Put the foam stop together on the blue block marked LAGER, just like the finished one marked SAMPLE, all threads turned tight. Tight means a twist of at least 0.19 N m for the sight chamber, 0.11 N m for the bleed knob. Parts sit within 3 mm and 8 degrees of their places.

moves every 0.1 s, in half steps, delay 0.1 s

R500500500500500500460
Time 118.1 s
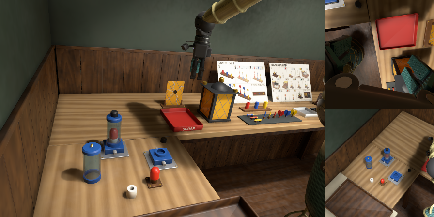C525 R549566495500600500511500599112e615453411

R494504489500500500460
R488512471500498500460e504500493
R473524443500498500460e509496496
R459536415500496500479e513494499
R452544398500496500500e506498493
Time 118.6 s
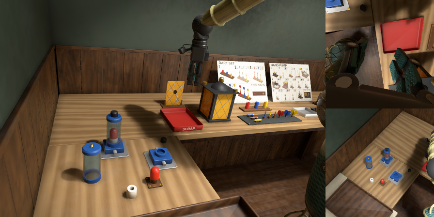C525 R545570486501600500510500600057e616452410

R449548393500496500500e500500498
R447548393500496502500e496502501
R449548393498496502500e490504508
R450546391498496502500e486504515
R448548391498494502500e478508516
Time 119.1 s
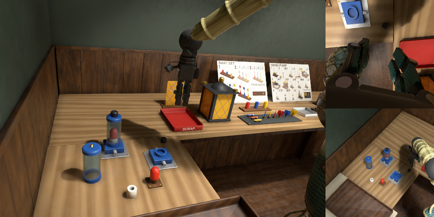C525 R531583457501600500506500600055e615453409

R447548393e472514516
R447548393498496502500e467518511
R447548393500496502500e461522510
R448546391500496502500e456526513
R448548391498494502500e452532504
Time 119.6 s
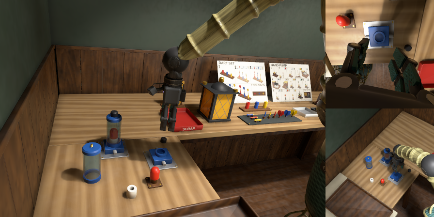C525 R517597427501600501501499600055e606458410

R447548393e447538501
R447548393498496502500e446542495
R447548393498496502500e444546496
R450548397500496502500e443548500
R453544404500496502500e444550502
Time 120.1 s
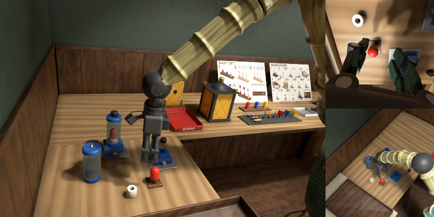C525 R503610397501600500497500600055e592469409

R460540418498496502500e453548498
R469536436498496502500e462542494
R480530461e471530502
R491524484e479518514
R498516498e486510515
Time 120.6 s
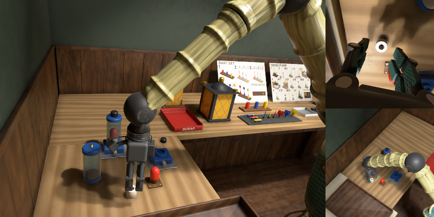C525 R495620380500600500494500600055e580481407

hold
hold
hold
hold
R495512503
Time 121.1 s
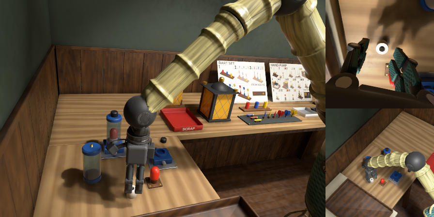C525 R495621380500600500494500600055e578482409

R493526505
R493534505
R495534503
R498524502
R500516500
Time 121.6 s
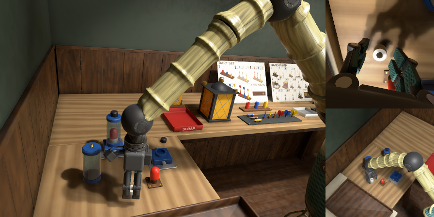C525 R494628381500600500494500600055e575486409

R502508500
hold
hold
R500498500500498500461
hold
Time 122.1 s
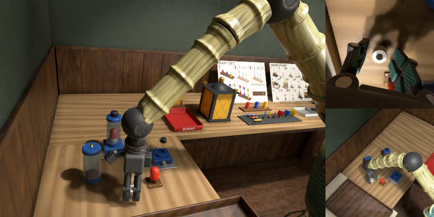C525 R494630381500600500494500600055e574487409

hold
hold
hold
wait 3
R500478500
R503454505
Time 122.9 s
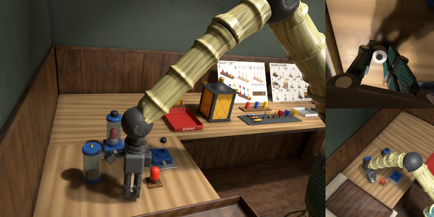C525 R494630381500600500493500600028e574487409

R513424523
R524408548
R538428580
R550460603
R555486616
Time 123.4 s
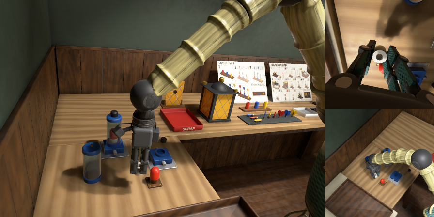C525 R499612391499600500493500600028e584474417

R557496617
R554498612
R550500603
R539514578502500498500
R526528553
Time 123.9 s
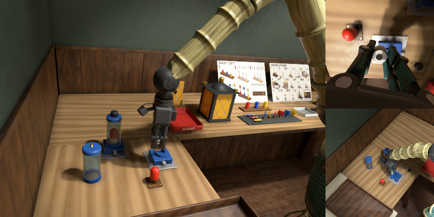C525 R513610421500600499493501600028e594465437

R513532527
R504524509
R500512500
hold
hold
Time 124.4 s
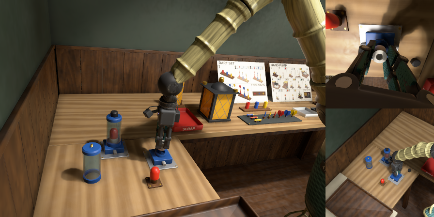C525 R516616429500600500493500600028e592466441

hold
R500510500
R500518500
R500522502
R500520500
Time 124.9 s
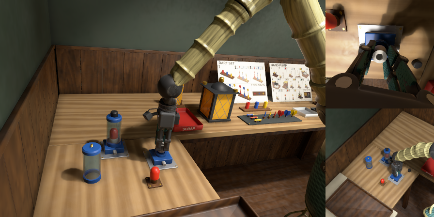C525 R516619429500600500493500600028e591467440

R500516500
R500516500
R500508500
hold
hold
R500500500500502500524
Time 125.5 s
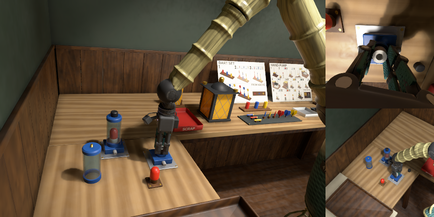C525 R516622429500600500493500600028e588469440

hold
hold
hold
hold
hold
R500484498500500500503
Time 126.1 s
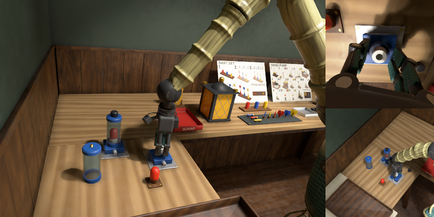C525 R516622429500600500494500600052e588469440

R501464496
R499438477
R494428454
R490450422
R487482401
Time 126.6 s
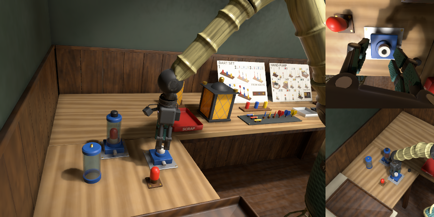C525 R516611424500600500494500600055e595464437

R485504399
R487510409e484516450
R490514430e483516464
R492516449
R496518472
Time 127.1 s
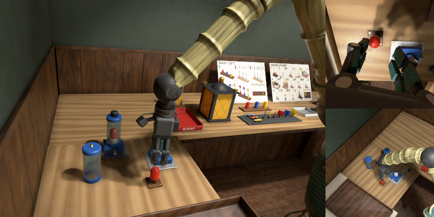C525 R512610400500600501494499600055e593466422

R500516490
R500510500
hold
hold
R502498500
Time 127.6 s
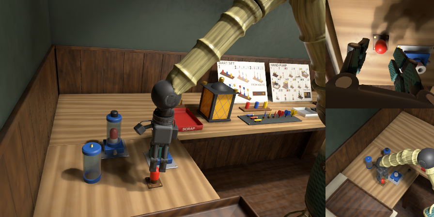C525 R512614397500600500494500600055e590468419

hold
hold
R498518502
R495534505
R495546503
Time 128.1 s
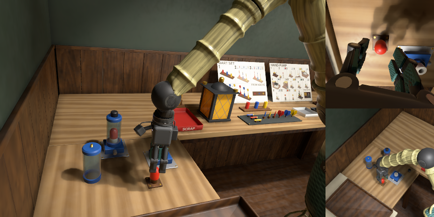C525 R512616397500600500494500600055e590469420

R498546502
R500536500
R500522500
R500510500
hold
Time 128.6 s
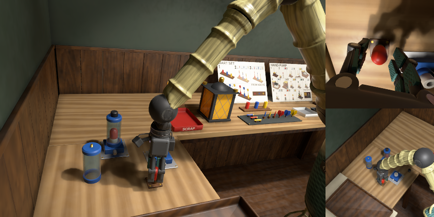C525 R511625397500600500494500600055e584474419

hold
R500500500500498500463
hold
hold
hold
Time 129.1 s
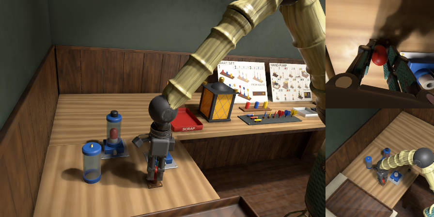C525 R511625397500600500493500600029e584474419

hold
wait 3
R502482500
R502464502
R505446524
R510438549
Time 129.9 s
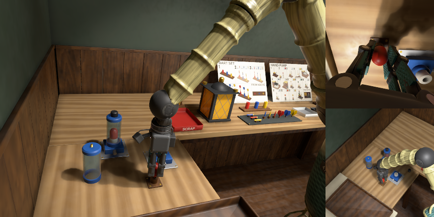C525 R511620398500600500493500600029e586472419

R514446579
R516462596
R515474593
R515478583
R513486564
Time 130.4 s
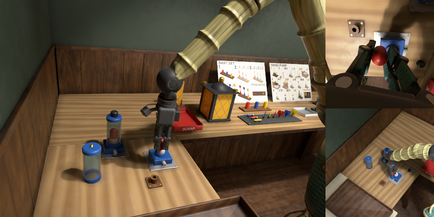C525 R515609420500600499493501600029e595464435

R508498547
R503510525
R500514508
R500508500
hold
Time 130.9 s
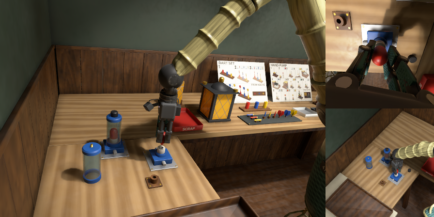C525 R516610429500600500493500600029e596463441

R500500500
hold
hold
hold
R502510498
R502520500
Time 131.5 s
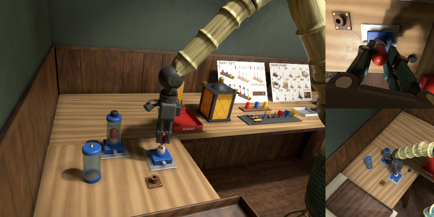C525 R516610429500600500493500600029e596463441

R500524500
R500524500
R500520498
R500514498
R500508500
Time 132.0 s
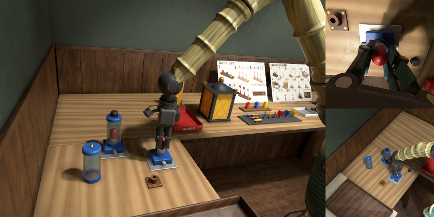C525 R516616429500600500493500600029e592466441

hold
hold
hold
R500500498502500500525
hold
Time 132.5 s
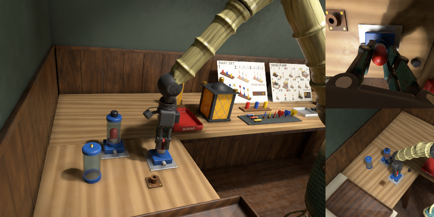C525 R516617429500600500493500600029e592466441

hold
hold
hold
hold
R500480500500490500531
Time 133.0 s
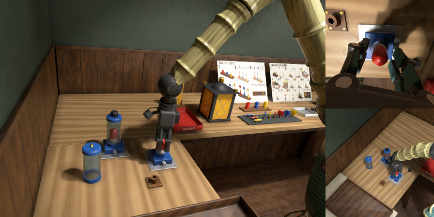C525 R516617429500600501493499600054e592466440

R500456500500476500500
R498422500500458500500
R491398494500442500500
R469394481500436500500
R444410467500434500500
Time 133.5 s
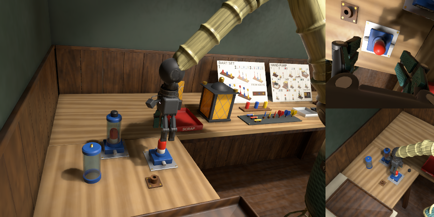C525 R515601428500600500464499593085e600461448

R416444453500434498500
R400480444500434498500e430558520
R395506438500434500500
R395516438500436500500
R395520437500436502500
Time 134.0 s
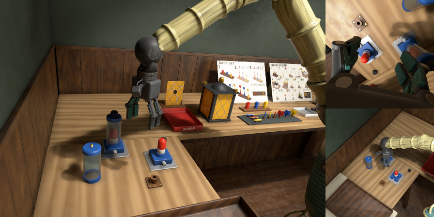C525 R493589416500600501416500554085e589471455

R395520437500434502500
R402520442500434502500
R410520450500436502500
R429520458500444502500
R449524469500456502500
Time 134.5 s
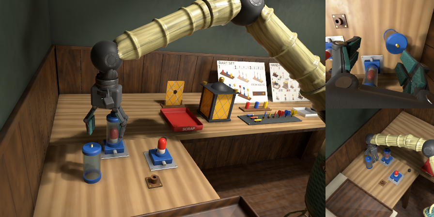C525 R466593400501600501400501495085e568494448

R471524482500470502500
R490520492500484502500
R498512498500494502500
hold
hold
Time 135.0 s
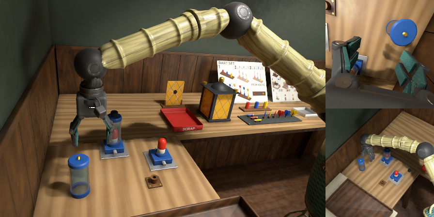C525 R459598396500600500404500471085e562503445

hold
R497498485
R490494469
R483488447
R477486434
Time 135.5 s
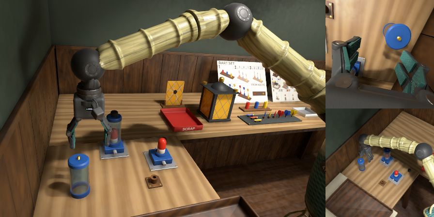C525 R458597391500600500404500471085e561504442

R480494439
R485504454
R492510478
R497512493
R500508500
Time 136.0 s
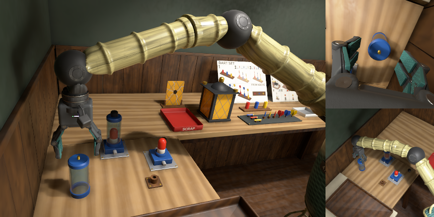C525 R454597379500600501404500471085e558509431

R500504500
hold
hold
hold
R499516504e496512511
R499532506e491518512
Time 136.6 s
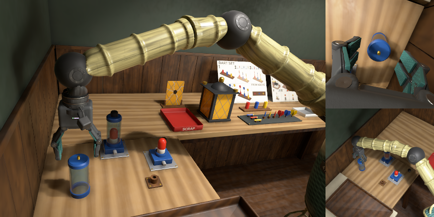C525 R454598379500600500404500471085e558510431

R499544506e490520506
R500542502e491518502
R500534500e496514501
R500522500
hold
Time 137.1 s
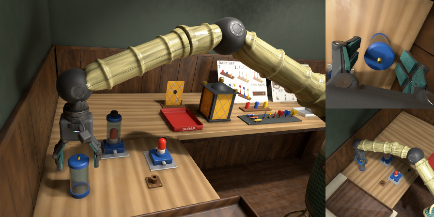C525 R453609380500600500404500471085e555515433

hold
R500498500500500500460
hold
hold
hold
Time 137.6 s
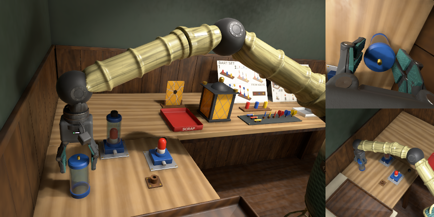C525 R453610380500600500404500471057e555515433

hold
hold
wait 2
R502480500500488500500
R509460506500474500500
R537446528500458500500
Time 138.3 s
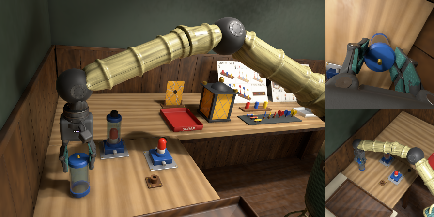C525 R454607380500600500406500465055e555515433

R569446552500444500500
R586446568498436500500
R593452571498434498500
R595458572500434498500
R595460572500434498500e563460614
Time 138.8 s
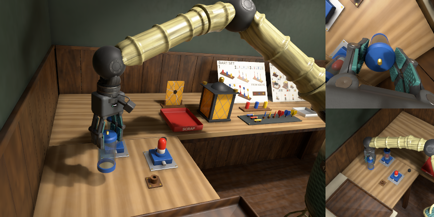C525 R474594396499600500439499421055e567497455

R595458572500434498500e565472614
R595458574500434498500e568478611
R595458572500434498500e573484608
R596458570502436498500e573492606
R590460566502436498500e571500599
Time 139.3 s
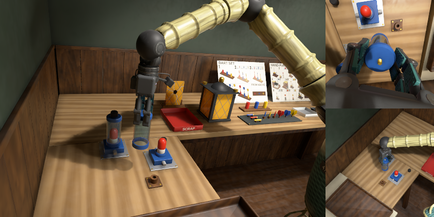C525 R499583416499600500497500400055e586489486

R581466562501436496500
R563490548501444496500
R544512532500454498500
R521522517500470498500
R507520506500484498500
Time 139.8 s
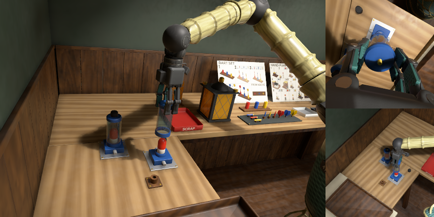C525 R516579429500600500547500412055e601491508

R500512500
hold
hold
hold
hold
R501512496500498500500
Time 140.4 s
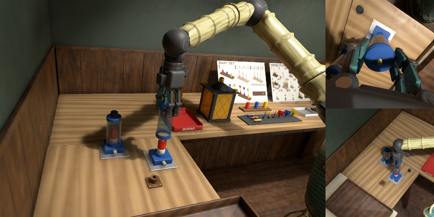C525 R516582429500600500550500414055e600493509

R501526494500496500500
R501544494500494500500
R500554498500490500500
R500554500502490502500e483526504
R500544500500490502500
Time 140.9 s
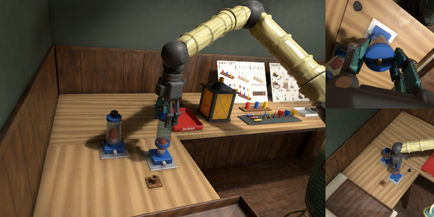C525 R516592428500600500556500417055e597496509

R500532498500492500500
R500522498500494500500
R500514498500494500500
R502510500
hold
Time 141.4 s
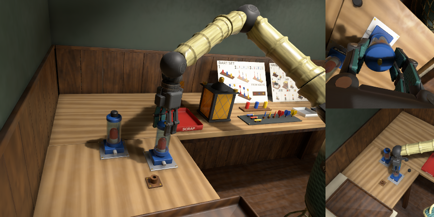C525 R516600428500600500561500421056e595500510

hold
R502502498500546500500
R500502498500592500500e504466474
R500502498500608500500
R500502498500610500500
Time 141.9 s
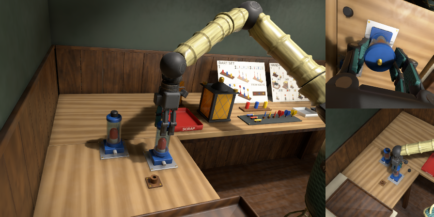C525 R516600428500600500521500402055e595497507

R500502498500610500500e506456460
R500502498498610500500
R500502498498612500500
R500502498498612500500
R500502498498614500500e508452442
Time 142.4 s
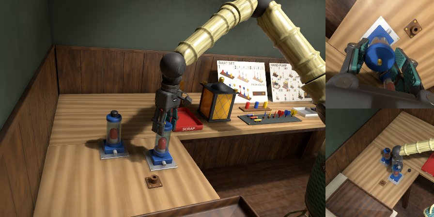C525 R516600429500600500425500433055e597484495

R500500498500614500500
R500500498500614500500
R501500496500614500500
R501500496500614500500e506454413
R501500496500614498500
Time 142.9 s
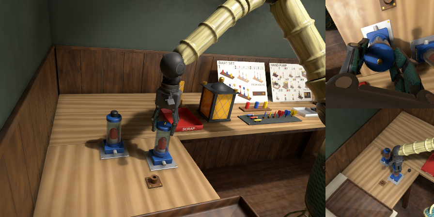C525 R516600429500600499406500535055e600470477

R501500496500614498500
R501500496500614498500
R501500496501614496500
R501500496501614496500e499482402
R501500494498614498500
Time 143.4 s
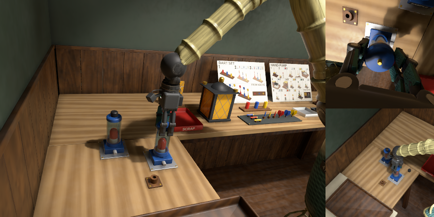C525 R516600429499600500488500599055e602460450

R501500494498614498500
R499500494498614500500
R499502494498614500500
R499502494500612500500
R499502494500612500500
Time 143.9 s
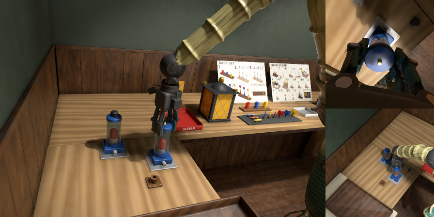C525 R516600429500600500583500556055e602459424

R499502494500606500500e498514424
R499502494500596500500e500506471
R499502494500588500500e499502496
R499502496500586500500e500500498
R499502494500588500500e498502498
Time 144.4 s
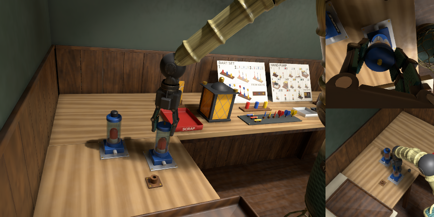C525 R516600429500600500594500466055e602461409

R499502494500580500500e499500506
R499502494498564500500e498500508
R499502494498544500500e498502500
R499500494498528500500e498500502
R499502494498516500515
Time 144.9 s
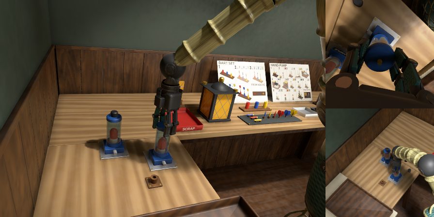C525 R516600429500600501558501418055e602461409

Re498500508
hold
hold
R500498500500500500500
hold
